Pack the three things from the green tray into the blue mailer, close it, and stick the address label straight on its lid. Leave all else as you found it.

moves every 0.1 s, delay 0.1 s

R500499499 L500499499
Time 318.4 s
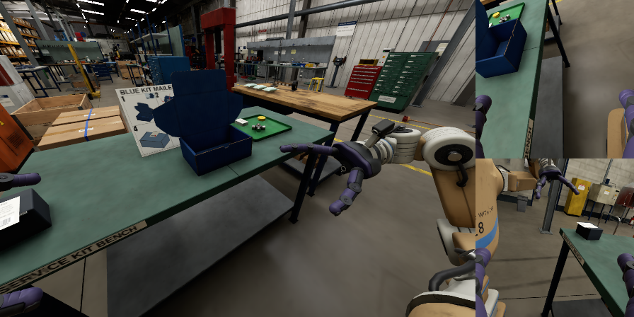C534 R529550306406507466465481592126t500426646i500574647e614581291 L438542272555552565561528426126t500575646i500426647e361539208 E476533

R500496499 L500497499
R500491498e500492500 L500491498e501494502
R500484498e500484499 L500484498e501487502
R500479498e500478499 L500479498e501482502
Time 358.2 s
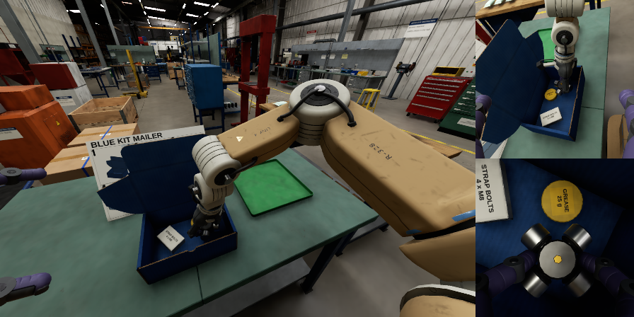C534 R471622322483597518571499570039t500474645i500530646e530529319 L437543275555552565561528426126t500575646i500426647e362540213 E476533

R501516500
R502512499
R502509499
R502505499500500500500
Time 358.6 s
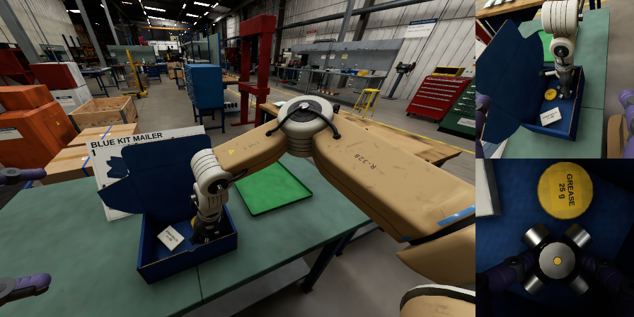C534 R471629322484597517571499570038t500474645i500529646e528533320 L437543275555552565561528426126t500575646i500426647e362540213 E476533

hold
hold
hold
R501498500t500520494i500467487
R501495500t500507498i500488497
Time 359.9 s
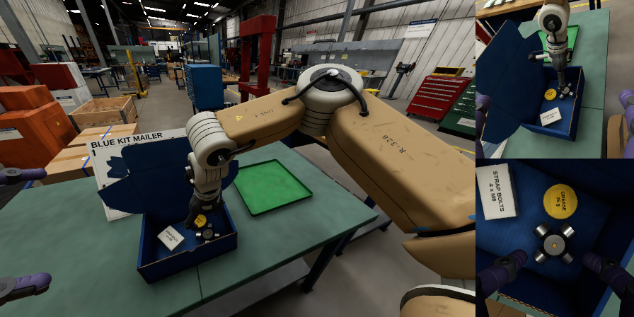C534 R472606322484597516571500570056t500464645i500536646e533519317 L437543275555552565561528426126t500575646i500426647e362540213 E476533

hold
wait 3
R502500499
hold
hold
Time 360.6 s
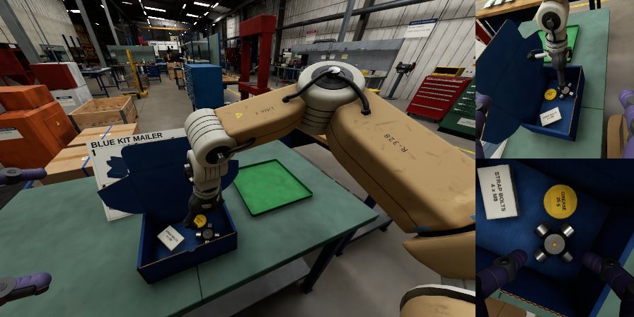C534 R472606322485597516571499570056t500464645i500536646e533519317 L437543275555552565561528426126t500575646i500426647e362540213 E476533

hold
R502497499 L502497499
R502491499e500494500 L502492499e500495501
R501484500e499488501 L502484499e500487501
R501478500e499484501 L502478499e500481501
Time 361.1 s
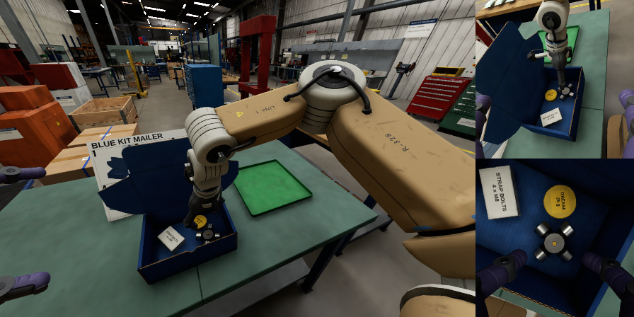C534 R472606322485597516571499570056t500464645i500536646e533519317 L437543275555552565561528426126t500575646i500426647e362540213 E476533

R502474499e500482501 L502474499e501477502
R502471499e501481500 L502471499e501475503
R501477499e500483500 L502476499e501480502
R501480499e499485501 L502479499e500483501
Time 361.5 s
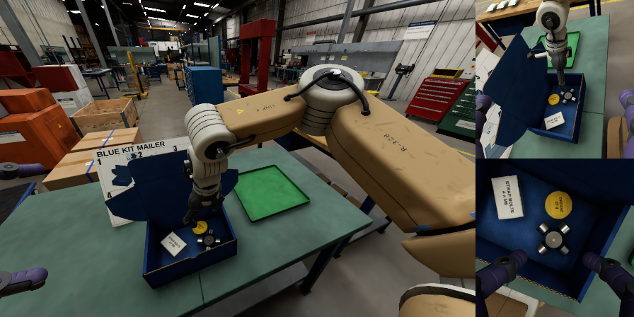C534 R471604322484597516571500570056t500464645i500536646e533520318 L437541276555552565561528426126t500575646i500426647e362539214 E476533

R501481499e499485501 L501480500e500483500
R502479500e499484501 L501480500e500482500
R502478500e499483501 L502478499e500481501
R502478499e499483501 L503478499e500480501
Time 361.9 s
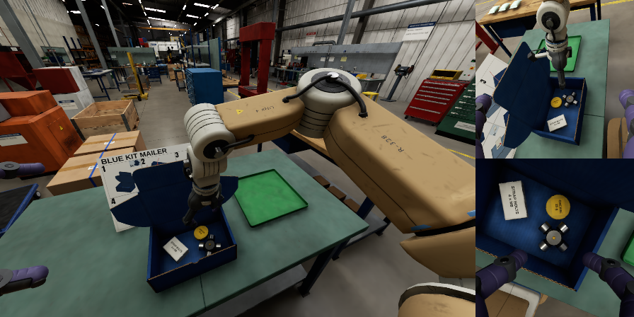C534 R471605323485597516571499571056t500464645i500536646e533522319 L437541276555552565561528426126t500575646i500426647e362539214 E476533

R502479499e499483501 L502478499e500480500
R502483499e499486502 L502482499e499484499
R501487499e498492502 L502488499e499489499
R501495499 L502495499
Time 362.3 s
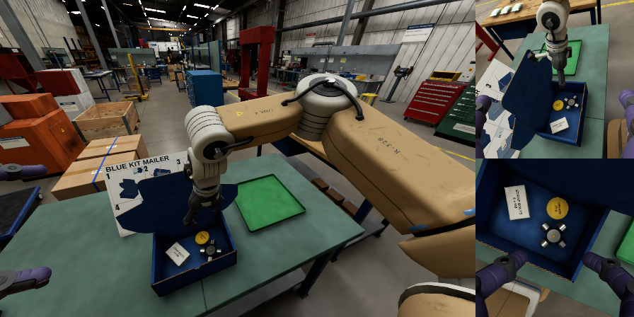C534 R471606323485597516571499570056t500464645i500536646e533525320 L437543276555552565561528425126t500575646i500426647e362541214 E476533

hold
hold
hold
hold
E505506
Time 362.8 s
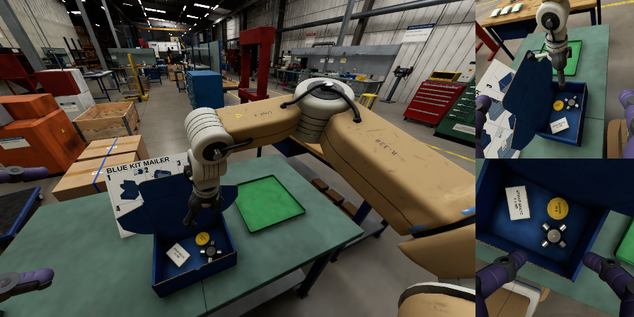C534 R471607323485597516571499570056t500464645i500536646e533525320 L437543276555552565561528426126t500575646i500426647e362541214 E476533

E524526
E551554
E573577
E577582
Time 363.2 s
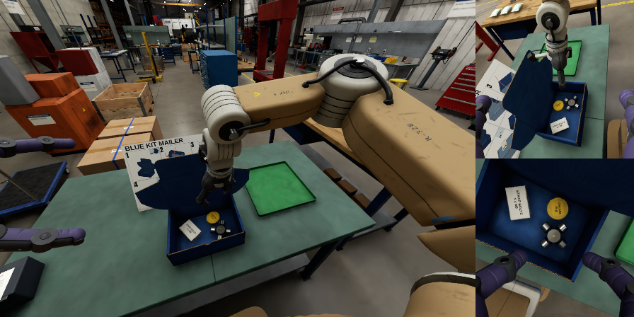C547 R493601328488597519584499554056t500464645i500536646e552519311 L449538289568552551543528414126t500575646i500426647e363535245 E489546

E560564
hold
hold
hold
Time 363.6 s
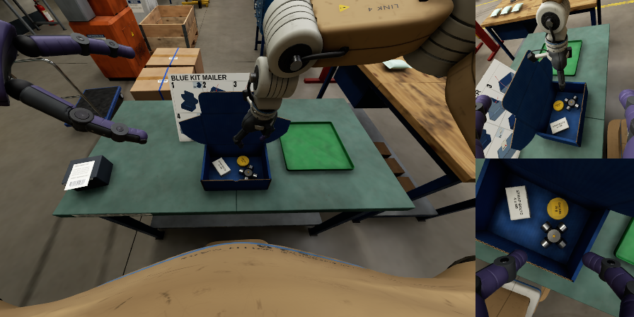C556 R509597329492597521592499540056t500464645i500536646e565516304 L459534298575552540529528409126t500575646i500426647e367531268 E498556

hold
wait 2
R502498500500501501500t500501500i500499500
R508495503499507505500t500511500i500489500e513497499
R514491505497513510500t500507500i500489499e527494497
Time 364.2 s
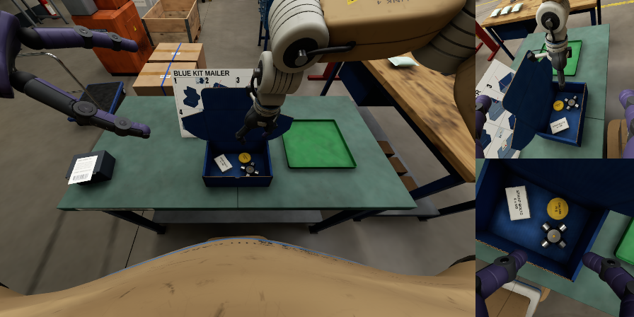C557 R509597329491597521593501537055t500464646i500536646e568515303 L460534299575552540529528408126t500575646i500426647e367531269 E498556

R518487507496518514500t500503500i500497500
R521486508495522517500t500501500i500498500
R521485508493524518500t500512497i500484496
R520485507492524517500t500504500i500497500
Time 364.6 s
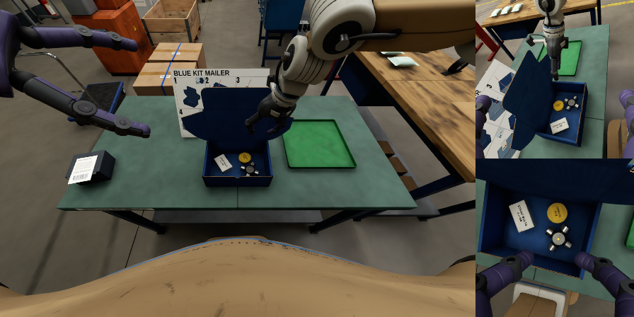C557 R517592333475595519597523508040t500471646i500528646e586516301 L460533299575552540529528408126t500575646i500426647e367531269 E498556

R519485505492523516500t500507499i500489498
R519485504492524517500t500496502i500506502
R518485504491524517500t500497501
R517485504490523517500
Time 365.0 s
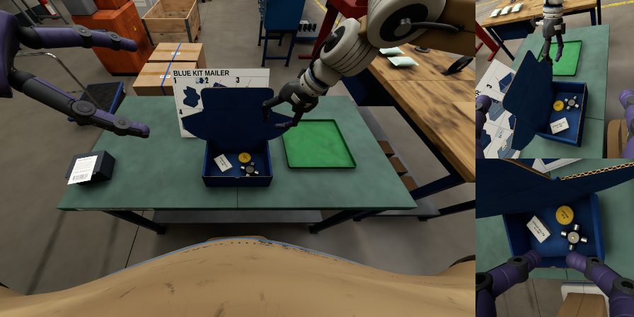C557 R524585336459589520584545470028t500477645i500521645e602521296 L459533298575552540529528408126t500575646i500426647e367531268 E498556

R515484505489522517500
R513484506488522516500
R511484507488522516500
R510485507487522517500
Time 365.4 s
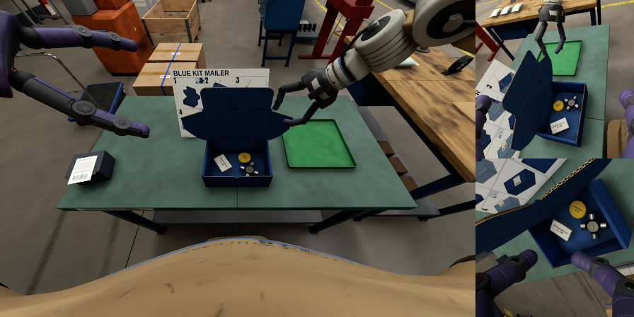C557 R530579339445581522555555437034t500474646i500525646e612526290 L459533299575552540529528408126t500575646i500426647e367531268 E498556

R508485509487522517500
R506484512487522517500
R503484514487520517500
R500485516486520517500
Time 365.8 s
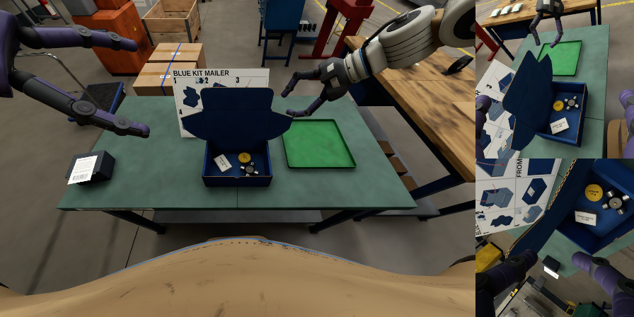C557 R532571345432568527512547413034t500474646i500525646e617531286 L459533299575552540529528408126t500575646i500426647e367531269 E498556

R497487519486520517500
R495488519487519517500
R495492514490515514500
R495496509492512511500
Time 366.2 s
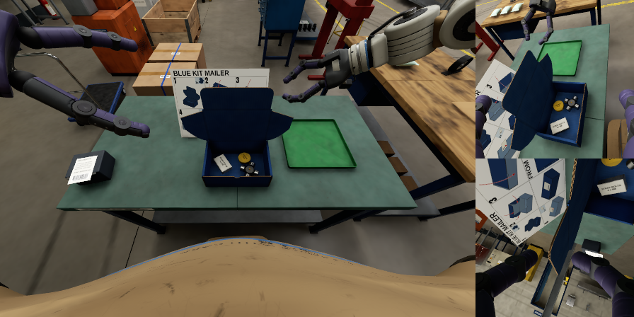C557 R531567353426559533481529406034t500474646i500525646e617535287 L459533299575552540529528408126t500575646i500426647e367531268 E498556

R497498503496507506500
hold
hold
hold
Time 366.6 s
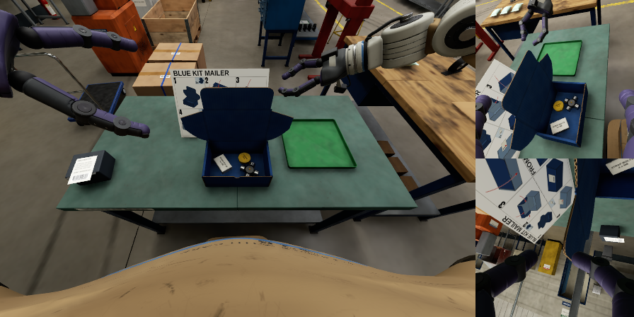C557 R530567355425555536472522407034t500474646i500525646e617536287 L459533299575552540529528408126t500575646i500426647e367531268 E498556

hold
R499498499
hold
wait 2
R489507498t500504500i500495500 L498502502493496496500t500488500i500512500e495503493
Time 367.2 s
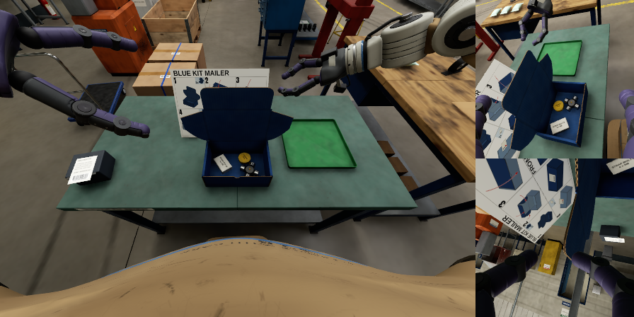C557 R529567355425555536472523407034t500474646i500525646e617536287 L459533299575552540529528408126t500575646i500426647e367531268 E498556

R479515499 L496506507486491492500e489503484
R476517499t500504500 L494509510480487489500t500489500i500511500e489505484
R479515499500501501500t500504500i500495500 L493511511477485487500t500493499i500510499e494510489
R487509498t500504500i500496500 L493511512476485487500t500494500i500511500e496513494
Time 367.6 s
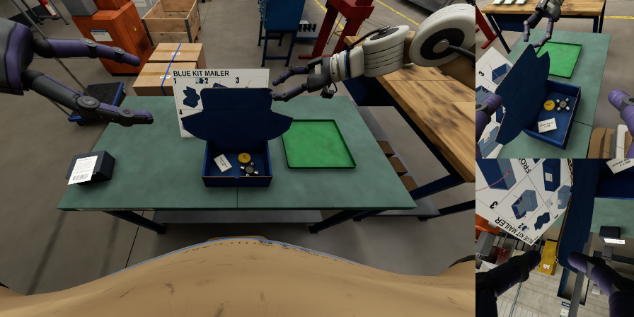C557 R521573355425555536472523407025t500479646i500521646e613540290 L458537302576552539544502410106t500561646i500439647e363534262 E498556

Rt500504500i500495500 L494511512475484487500t500495500i500511500e496512496
Rt500504500i500495500 L495512512475484487500t500494500i500512500
Rt500504500i500495500 L495512512476485488500t500493500i500512500
Rt500504500i500495500 L494513513475485488500t500492500i500512500
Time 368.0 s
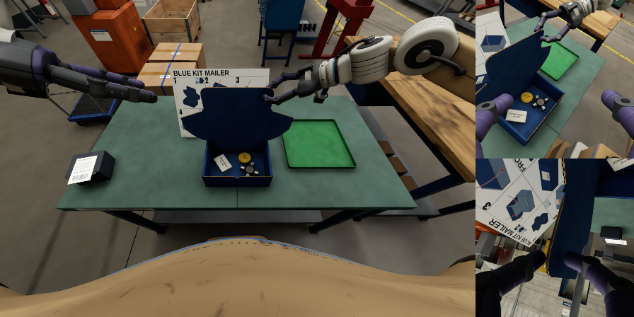C557 R519574355425555537471522407015t500484646i500515646e612541291 L455542308578551537559461430084t500554646i500453647e362538260 E498556

R500499498502499499500t500504500i500495500 L494514514475484488500t500492500i500512500
R500500493509497497500t500504500i500495500 L494515515475483488500t500492500i500512500
R500500486517494494500t500504500i500495500 L494515515475484489500t500492500i500512500
R501502482521493492500t500504500i500495500 L494517516475484489500t500492500i500505500
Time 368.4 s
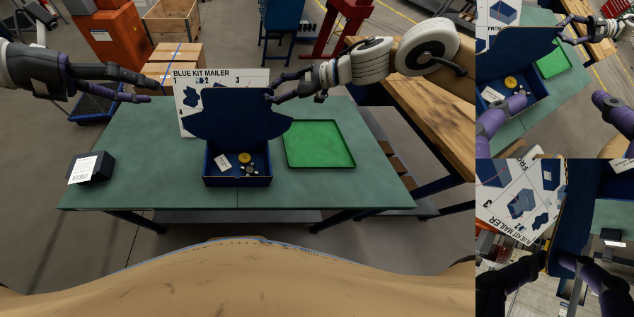C557 R519575353425554539475532409004t500489646i500509647e615541289 L452549315578550536561429466060t500544646i500467647e362543260 E498556

R501505481524492491500t500501500i500499500 L494519517475484489500t500489500i500505500
R500508481524492490500t500510495i500485492 L493520519475484489500t500488500i500504500
R500511482524493489500t500521488i500472482 L492522521475483489500t500492500i500501500
R500513484524494489500t500528483i500464474 L492524522476483490500t500493499i500513497
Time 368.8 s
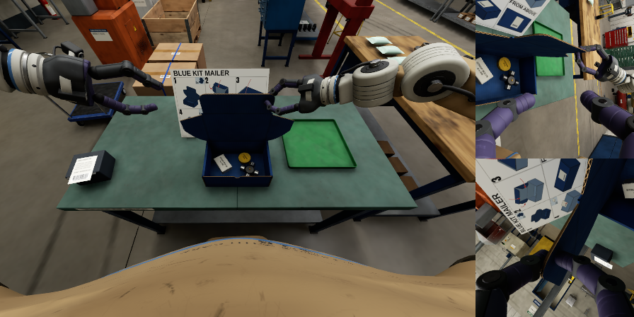C557 R519577346427548549491564424000t500489646i500506646e619545284 L449558324579550535551414510041t500531646i500474647e363548261 E498556

R501517485524495487500i500465475 L492525523475483490500t500496500i500501500
R501522488523496486500i500466476 L492527525475483490500t500492498i500511497
R500524491523497486500i500467477 L492528527476482490500t500499500i500496501
R500525494522497485500 L492530527476482491500i500496501
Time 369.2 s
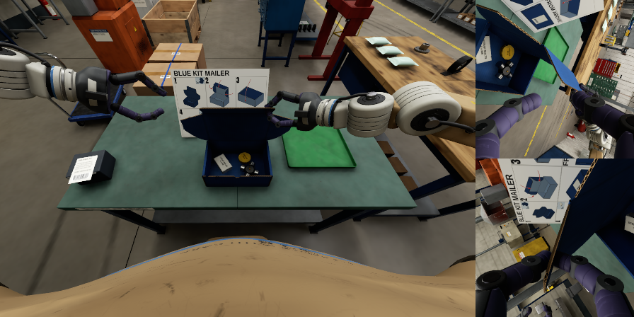C557 R519583341432541560510587451000t500491645i500504645e621552281 L445570335578551536529420553026t500523645i500481645e366553266 E498556

R500524495522498484500 L492530527476482491500
R500523498522499484500e493528495 L492530526477482491500
R500523500521499483500t500523486i500465474 L493529525477481491500
R500522503520499482500 L495527523476480491500
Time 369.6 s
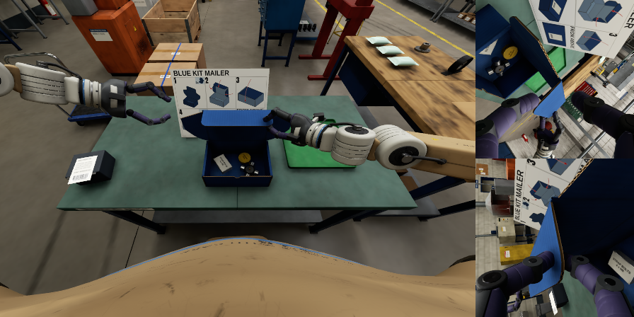C557 R519592339438535571532593482000t500493643i500506646e619564278 L441584347576553537500443582033t500525646i500476647e372558271 E498556

R500518504517500485500 L497522518478481493500
R501512503510501490500t500521488i500463472 L499515512482483494500
L501507505488487496500
L501502501493492498500
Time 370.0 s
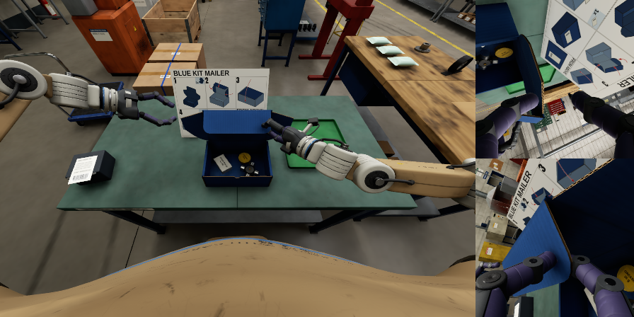C557 R519597341444531577548588500000t500494643i500507647e616571277 L439593354572557540472472592033t500525646i500476647e376561274 E498556

R501503499500500499500
hold
L501499499
R501503500
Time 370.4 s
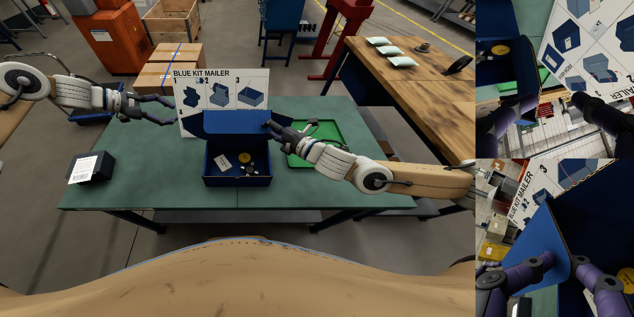C557 R519597341443530577548588501000t500494643i500507647e616571277 L440594354571557541468476591033t500525646i500476647e376561274 E498556

hold
Rt500520489i500462470 L501498498
L502497497
hold
hold
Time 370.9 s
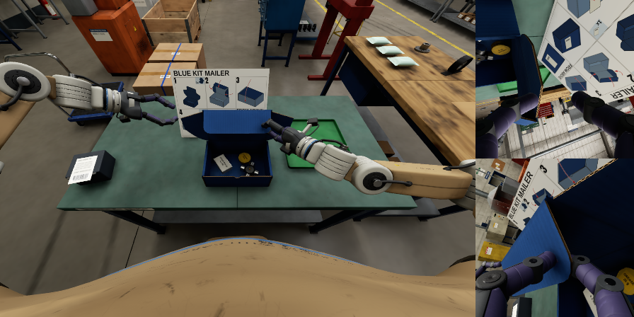C557 R519597341443530577548588501000t500494643i500507647e616571277 L440593354571557541468476591033t500525646i500476647e376561274 E498556

hold
R501497498494501504500t500510495i500478487
R502492496488501509500t500499500i500499500
R505489496486501511500t500498500i500502500
R511488496487501510500t500496500i500504500
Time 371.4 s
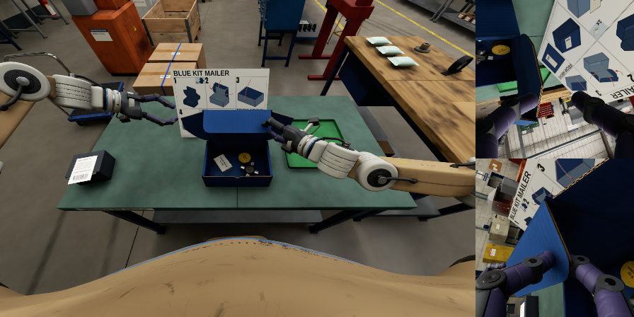C557 R519595340441532574540591492000t500492643i500508647e619566277 L440594354571557541468476591033t500525646i500476647e376561274 E498556

R525489497492500506500t500490501i500514499
R534491498495500503500t500481501i500518499
R529493501488503507500t500480501i500514499
R518493506480507512500t500487501i500507500
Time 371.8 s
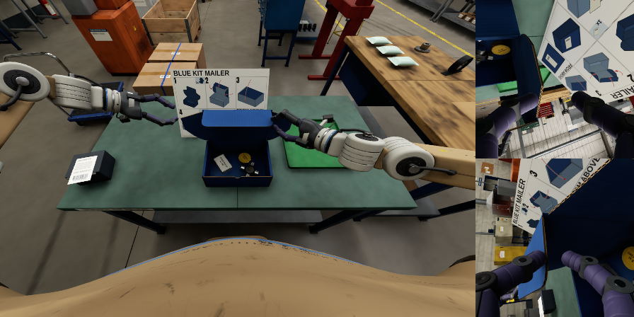C557 R529591339439536570531593480028t500476645i500521646e627556270 L440593354571557541468476591033t500525646i500476647e376561274 E498556

R514493512476508514500t500501501
R517492516474509514500t500506501
R521494518473509514500
R524496519473509515500
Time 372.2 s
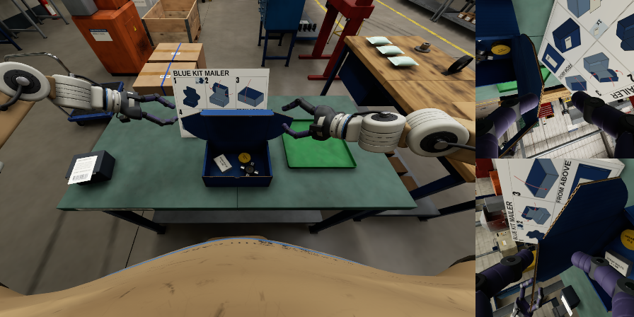C557 R536589345439547563508584446036t500473646i500525646e628549272 L440594354571557541468476591033t500525646i500476647e376561274 E498556

R525500518473509515500
R524504517474509514500
R520506514474508513500
R516507510475507512500
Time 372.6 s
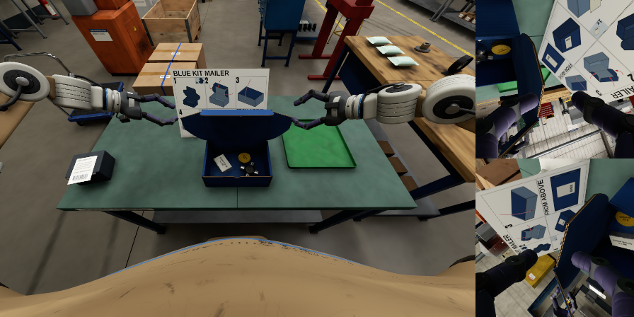C557 R547591353435556551483555418034t500474646i500525646e627546274 L440593354571558541468475591033t500525646i500476647e375561274 E498556

R510505506479505509500e491495513
R504503502484504506500
R501501500491502503500
hold
